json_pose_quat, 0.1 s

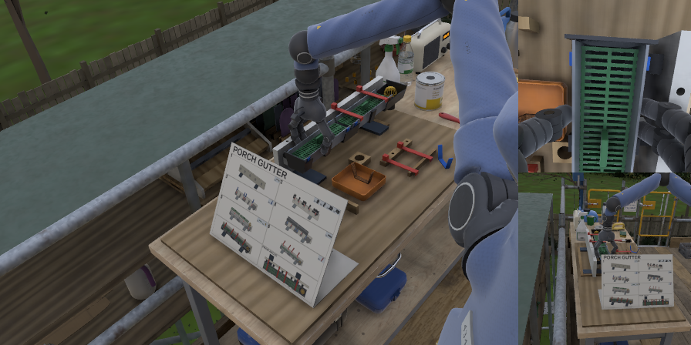R 409 -906 149, 0 -1 -100, 77 -64 1, 73, tips 0 -48 176, 15 48 178, -15 48 178. Base. Camera 348 389 1050, 15 -78 -61, -99 -9 -13
{"arm": {"position": [0.409, -0.906, 0.149], "rotation": [0.006, 0.906, 0.423, -0.004], "gripper": 0.073, "thumb": [0.000, -0.048, 0.176], "index": [0.015, 0.048, 0.178], "middle": [-0.015, 0.048, 0.178]}, "base": [0.000, 0.000, 0.000]}

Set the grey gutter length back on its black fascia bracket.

{"arm": {"rotation": [0.005, 0.906, 0.423, -0.004], "gripper": 0.083, "thumb": [0.000, -0.053, 0.177], "index": [0.015, 0.054, 0.179], "middle": [-0.015, 0.053, 0.178]}}
